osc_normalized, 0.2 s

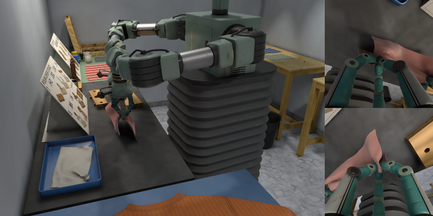R 397 -219 108, 0 2 -100, -94 -35 -1, 4, tips 0 -8 147, 10 6 146, -8 5 148. L 425 -56 109, 0 -2 -100, 77 -64 1, 3, tips 0 1 146, 11 -8 147, -12 -8 144. Base. Camera 653 943 607, -34 -84 -42, -92 38 -1

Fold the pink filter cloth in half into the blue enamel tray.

[0.014, 0.038, 0.257, 0.001, -0.021, 0.002, 1.00, 0.000, 0.000, 0.000, 0.000, 0.000, 0.000, 0.000, 0.000, 0.000, 0.010, 0.040, 0.253, -0.001, -0.020, 0.000, 1.00, 0.000, 0.000, 0.000, 0.000, 0.000, 0.000, 0.000, 0.000, 0.000, 0.000, 0.000, 0.000]
